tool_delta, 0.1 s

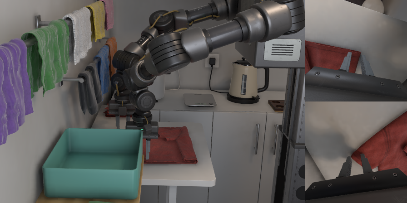R -112 618 1581, 0 100 0, 100 0 1, 28. L -29 618 1336, 0 100 0, -100 0 -1, 28. Base. Camera 645, 0 30 95, 100 -1 0

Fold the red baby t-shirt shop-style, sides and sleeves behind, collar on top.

R500498502 L499501503
